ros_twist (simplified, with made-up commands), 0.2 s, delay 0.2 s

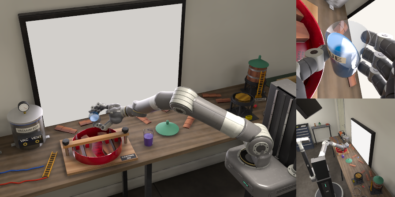R 624 -652 134, 72 -59 -38, -19 -69 70, 49, tips 0 -37 176, 30 33 178, 0 35 178, -30 34 178. Base. Camera 1022 939 1226, -35 -78 -51, -91 41 1

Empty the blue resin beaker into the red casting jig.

twist: {linear: {x: 0.002, y: -0.006, z: -0.007}, angular: {x: -0.32, y: 0.20, z: 0.09}}
gripper: {position: 0.034}
thumb: {thumb_x: 0.000, thumb_y: 0.000, thumb_z: 0.000}
index: {index_x: 0.000, index_y: 0.000, index_z: 0.000}
middle: {middle_x: 0.000, middle_y: 0.000, middle_z: 0.000}
ring: {ring_x: 0.000, ring_y: 0.000, ring_z: 0.000}
cmd_vel: {linear: {x: 0.000, y: 0.000}, angular: {z: 0.00}}
